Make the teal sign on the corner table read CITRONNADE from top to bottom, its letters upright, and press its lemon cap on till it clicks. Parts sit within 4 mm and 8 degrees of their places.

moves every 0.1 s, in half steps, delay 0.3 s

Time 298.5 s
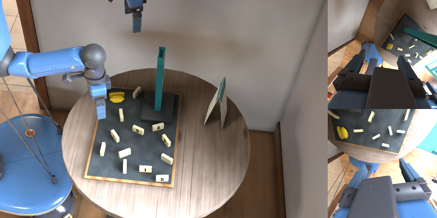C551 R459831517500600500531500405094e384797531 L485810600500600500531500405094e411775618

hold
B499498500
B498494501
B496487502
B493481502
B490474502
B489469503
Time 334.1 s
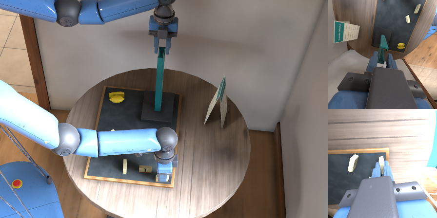C551 R516886483500600500506500400011e439813469 L512810564505600492400505506028e433776565

R510426522500508500500 L436522527500492474500
R518418534500518500500 L423538532503490479500
R523412552500536500500 L410558537503486488500
R527408568500550500500 L403574538501486498500
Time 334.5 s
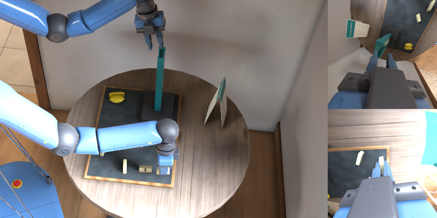C551 R517873485500600500503500400011e439813470 L503810568528596493404528503028e419796566

R526408575502554501500 L401584537502486505500
R523410578502554501500 L403588536501484512500
R519412580500556500500 L406590535501484518500
R516414583500556500500 L408592532499486522500
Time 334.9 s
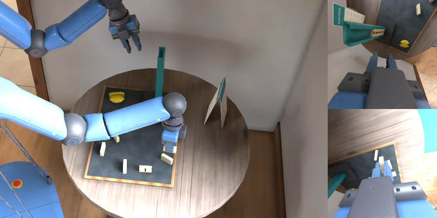C551 R523853499500600500470500405011e447806477 L483825576533595498406532494028e398815568

R513416586502556501500 L408594532499486523500
R507416588502556501500 L410594531499486523500
R502418590500556500500 L416590529499486523500
R497422592501556498500 L429576522499488522500
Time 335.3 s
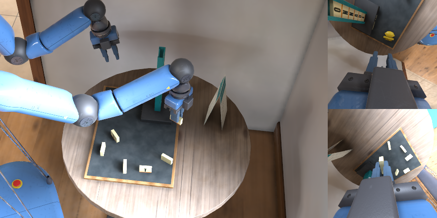C551 R526834517500600500433500425011e455794487 L462845583519598501403518482028e381823567

R491424594504556495500 L452554514498490519500
R483428595507556494500 L474528508499494513500
R473434597510554493500 L490510502499498506500
R462446597510552493500
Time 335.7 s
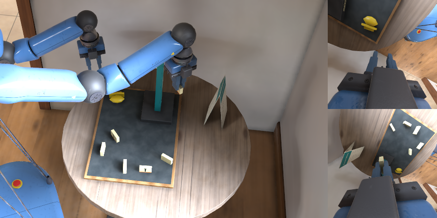C551 R525817538501600501409502459011e458781499 L447861588503600500404503473028e372826567

R451460592509548495500
R452480571504536502500
R465502539495518511500
R480512515492506514500
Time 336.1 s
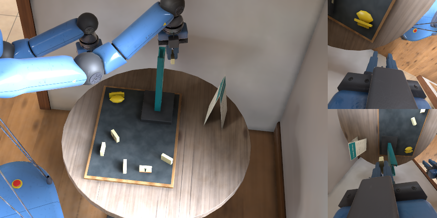C551 R517805559507600506400507498011e454776510 L446863588500600500404500472028e372826567

R491510505494502508500
R496506500
R498502499499500502500
hold
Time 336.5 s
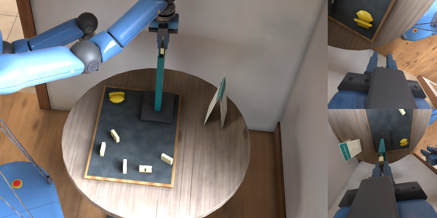C551 R512806564500600501400500506011e453771515 L446863588500600500404500472028e372826567

hold
hold
R500508500
R501516498
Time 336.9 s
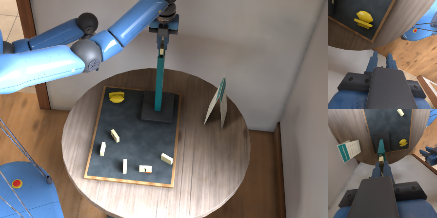C551 R512806564500600500400500506011e453770515 L446863588500600500404500472028e372826567

R499524497
R498526499498500499517
R499516502
hold
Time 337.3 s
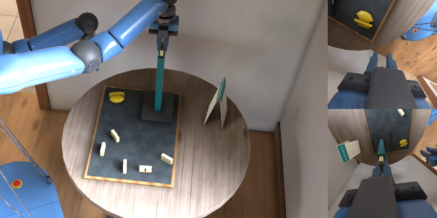C551 R512810564500600500400500506011e453772514 L446863588500600500404500472028e372826567

R500498500
R501496498503500499500
R506482492505496493500
R516470479507490490500
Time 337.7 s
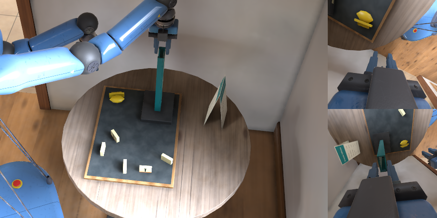C551 R512812564500600500400500506028e453772514 L446863588500600500404500472028e372826567

R537480444507478488500
R555500408506464487500
R552524390500456489500
R542540385495452491500
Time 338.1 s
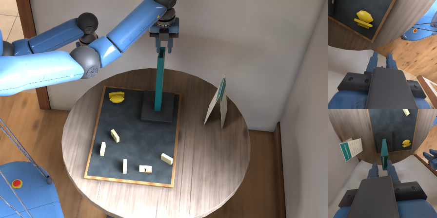C551 R516808559507600505400507497028e453777510 L446863588500600500404500472028e372826567

R524552386492452492500
R508560392493452495500
R490570398492452499500
R478578401490450502500
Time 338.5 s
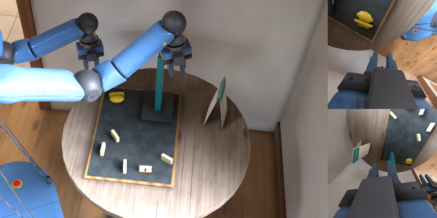C551 R526816534512599506408513463028e454790496 L446863588500600500404500473028e372826567

R467584407489450506500
R458588416490452509500
R449594427492452509500
R443596436493450510500
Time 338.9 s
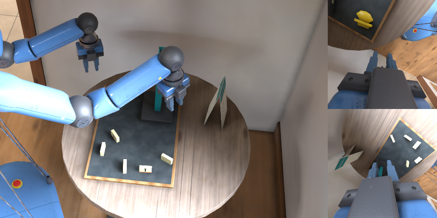C551 R521832512509600504428509431028e447803483 L446863588500600500404500472028e372826567

R441600446495450507500
R446604454497452503500
R452608466497452503500
R462602477499452502500
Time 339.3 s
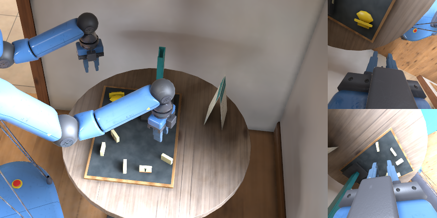C551 R510854498501600501457501410028e435815474 L446863588500600500404500472028e372826567

R475580487500462500500
R489550495500474500500
R498522499
R500506500500496500500
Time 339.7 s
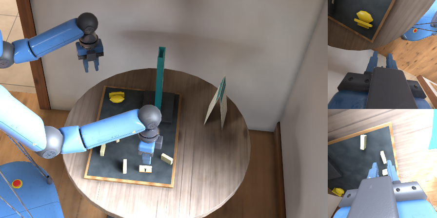C551 R501875492500600500490500401028e425821470 L446863588500600500404500472028e372826567

hold
hold
hold
hold
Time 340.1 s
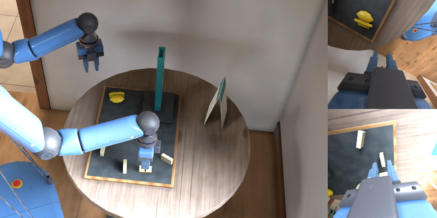C551 R501878492500600500496500400028e424821470 L446863588500600500404500472028e372826567

R500522500
R498544499
R498542499
R500528500500500500472
R500514500
hold
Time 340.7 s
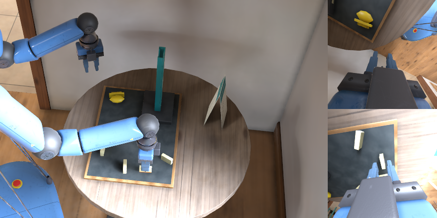C551 R501884492500600500496500400028e424821470 L446863588500600500404500472028e372826567

hold
hold
hold
R500496500 L501500498
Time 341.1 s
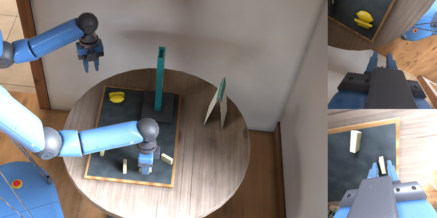C551 R501887492500600500496500400020e425821470 L446863588500600500404500472028e372826567

R500476500 L506504481500498500500
R501452503 L515508461500494500500
R511420514500506500500 L527510433500490500500
R524394526500514500500 L537512409500488500500
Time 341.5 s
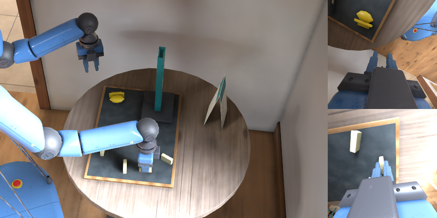C551 R501886492500600500496500400011e425821470 L446863587500600500404500472028e372826567

R534388541500530500500 L542512398500488500500
R541394555500546500500 L543512397500488500500
R546396566501556498500 L544512395500488500500
R543398571503560497500 L543510397498486499500
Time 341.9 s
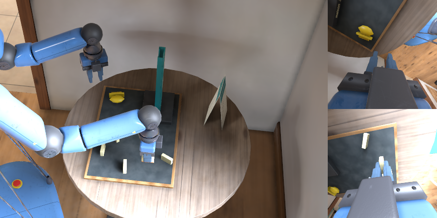C551 R505867496501600500488500401011e430818473 L453866571500600500406500465028e377825563

R539400576507560494500 L543512397498486499500
R535404579508560491500 L542518398498488499500
R531406583511560490500 L540526404498488499500
R527406588513560490500 L535534415500488500500
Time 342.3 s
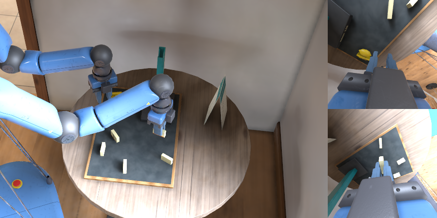C551 R514845511502600501448502415011e443807483 L463868549500600500410500456028e386821556

R518410593514560493500 L524536445500490500500
R510414598513558495500 L511532474498492499500
R498420604514558497500 L503518493
R487426605513558501500 L500506500
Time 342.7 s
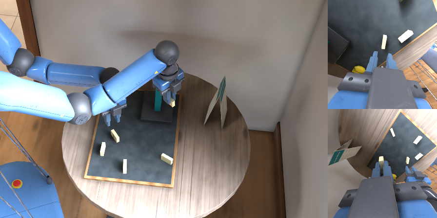C551 R520824530511599506416513447011e450796493 L471875529499600501414500448028e395816549

R471442605509554508500
R460462596503546514500
R466490564494528519500
R476508529487512520500
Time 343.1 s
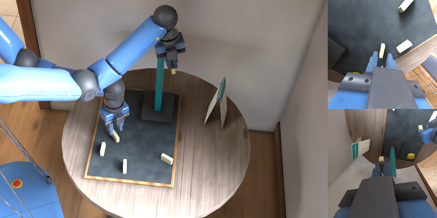C551 R519807552514599509402515489011e452783507 L472878527499600500416500446028e395816548

R487512510489504515500
R494506504495500507500
R497502501499500502500
hold
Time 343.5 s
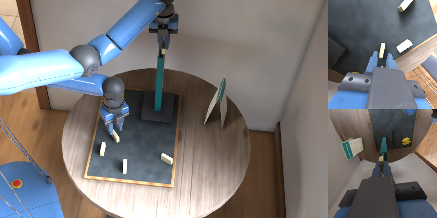C551 R512806564502600501400502506011e453771515 L472878527500600500416500446028e395816548

hold
R498508499 L500522500
R498518499 L500544500
R500524500 L500542500
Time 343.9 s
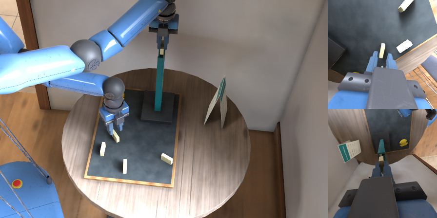C551 R512806564500600500400500507011e453771515 L472878527500600500416500446028e395816548

R500524500499500502517 L500528500501500498472
R500516500
L498504499
hold
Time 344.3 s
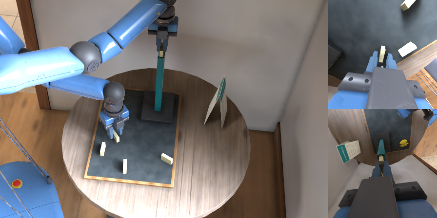C551 R512811564500600500400500507011e453772515 L472886527500600500416500446028e396815548

hold
L500498500
R501496498501498498500 L500494500
R506478496502496496500 L500476500
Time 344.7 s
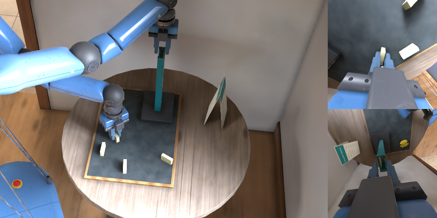C551 R512812565500600500400500507028e453772514 L472887527500600500416500446011e396815548

R515462487503494497500 L498452504
R542472455500484500500 L498422519500502500500
R565496421497472501500 L498400540500506500500
R566532404499466502500 L500396561499512497500
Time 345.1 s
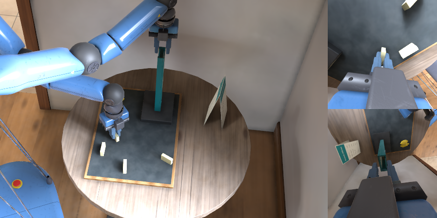C551 R513809564501600501400501504028e454772514 L472883527500600500416500446011e395816548

R552562401499464502500 L500400574500520496500
R533584403499464502500 L506402581500524489500
R517592411500464500500 L512402584501524483500
R504598417501462498500 L519402582504522476500
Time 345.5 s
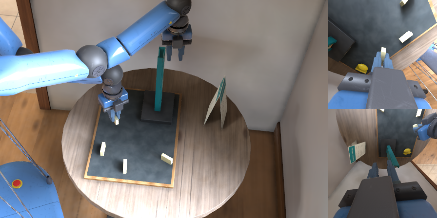C551 R525811547500600500401500483028e460773504 L472863537502600499412502452011e393818553

R496602420499462497500 L528400580507522470500
R488606423498464499500 L537398575509524469500
R484608427500464500500 L547398568510524472500
R479610432500462500500 L559398559512522477500
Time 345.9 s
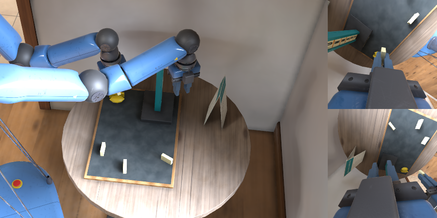C551 R529832528500600501410500457028e457788492 L475841555517598499407516468011e393818560

R475612437500462500500 L572402545512520483500
R474612445500464500500 L585410524510520491500
R474604456500466500500 L592424505508522501500
R482574472498474499500 L585450485505518513500
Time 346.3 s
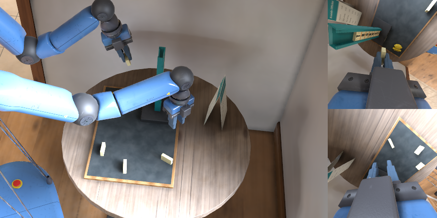C551 R525856512500600500426500433028e450801482 L486819569536593502408536486011e404811565

R490544487498482499500 L576474470502514525500
R496526494500488500500 L559488469502512531500
L535502476499506537500
R500502500 L514512484498502539500
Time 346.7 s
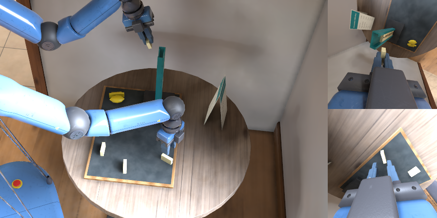C551 R521876504500600500443500418028e445806479 L505805569531595502405531502011e423792564

L502512490499500528500
L499506493500500515500
hold
hold
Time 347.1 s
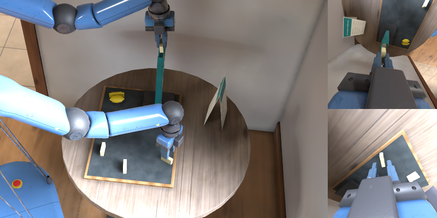C551 R520879503500600500446500416028e446806479 L512806565503600500400503506011e434772563

L500502500
hold
hold
R498522499 L498508499
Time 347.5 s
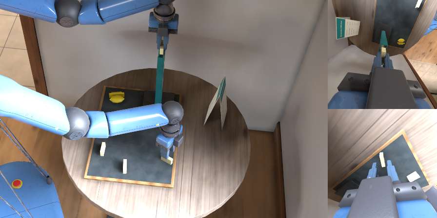C551 R520878503500600500446500416028e446806479 L512806564500600500400500506011e435770563

R498542499 L497516501
R498540499 L499524502
R500528500501500498472 L500526500500502500517
R500514500 L500516500
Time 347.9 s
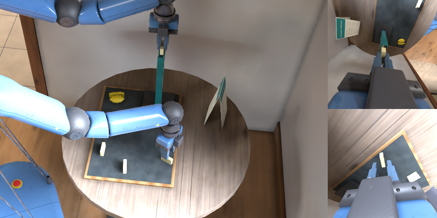C551 R520882503499600500446499416028e447805479 L512808564500600500400500506011e435771563

L498504499500500500500
hold
hold
hold
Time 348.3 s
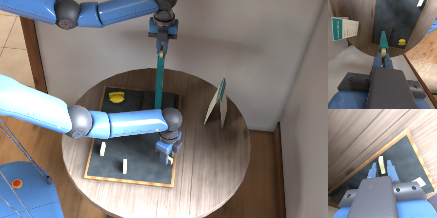C551 R520887503500600500446500416027e447804479 L512812565500600500400500507015e434773563

R500496500 L500498500499500497540
R500484500 L499486502500500485540
R499470502 L496472505502498470534
R500456504500498500500 L482474505504498465500
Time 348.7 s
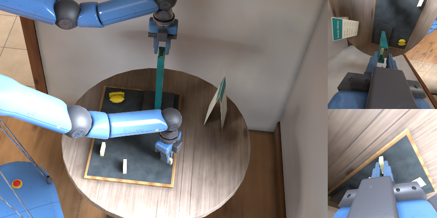C551 R520887503500600500446500416011e447804479 L512812564500600500400500507035e434773563

R505440509500494500500 L454494510509496469500
R509428515500490500500 L435512515510494472500
R513422521499482502500 L425528517512492477500
R519410537499458502500 L412554521516490488500
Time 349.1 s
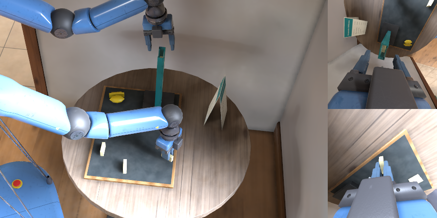C551 R521880504500600500446500416011e446806479 L509808565521598503402521506073e424791562

R526398551500436500500 L405580522519486502500
R525396559500426500500 L412602521519486517500
R520400563500424500500 L425614517517486527500
R517402566500422500500 L439622515516488533500
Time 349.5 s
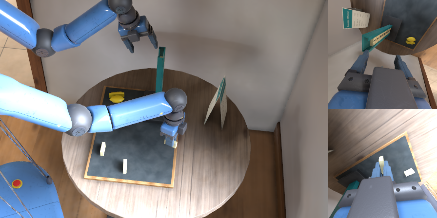C551 R524861510500600500468500405011e450801483 L491816569534593515406534502076e405811560

R513402571500422500500 L451626513518490534500
R507402575500422500500 L463628510520490529500
R499406576500422500500 L475626507519490521500
R489408580500422500500 L484622506518492514500
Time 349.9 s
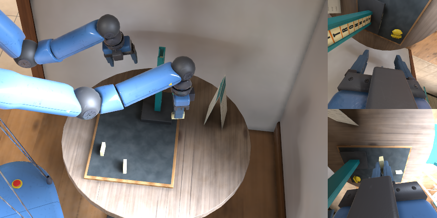C551 R528839524500600500526500403011e457788492 L476841573512595529401514496076e395817559

R479412583500422500500 L489608504518494508500
R468418584501422498500 L494578504514494502500
R457430584502424495500 L497546501509496500500
R445448585504430491500 L498520499
